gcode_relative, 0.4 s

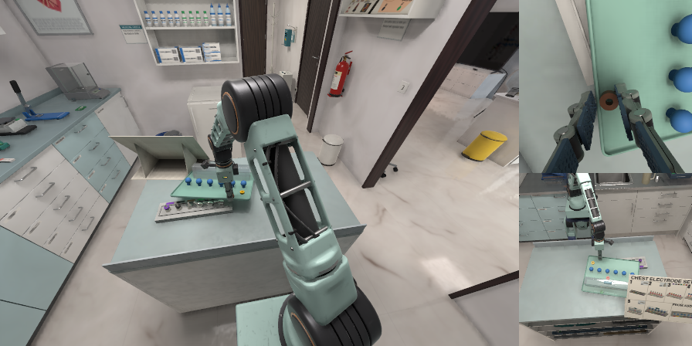R 532 174 963, -1 -1 -100, 100 -3 -1, 27. Base. Camera 2 121 1572, 72 -11 -68, -16 -99 0

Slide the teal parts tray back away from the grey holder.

G91 G1 X7.5 Y90.3 Z12.8 A0.2 B0.2 C-0.4 S16.0
